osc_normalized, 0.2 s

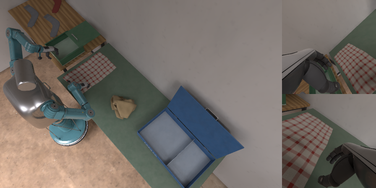R 389 -75 117, -9 16 -98, 99 -13 -11, 50, tips 15 15 124, 21 79 126, 4 80 125. L 348 179 432, 0 0 -100, -100 0 0, 50, tips 15 -14 124, 21 -79 125, 4 -80 125. Base. Camera 177 -1002 1827, 31 26 -91, 72 -70 4

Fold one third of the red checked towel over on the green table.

[-0.057, 0.096, -0.036, -0.091, -0.058, 0.077, -0.04, 0.000, 0.000, 0.000, 0.000, 0.000, 0.000, 0.000, 0.000, 0.000, 0.000, 0.000, 0.000, 0.000, 0.000, 0.000, -0.05, 0.000, 0.000, 0.000, 0.000, 0.000, 0.000, 0.000, 0.000, 0.000, 0.000, 0.000, 0.000]
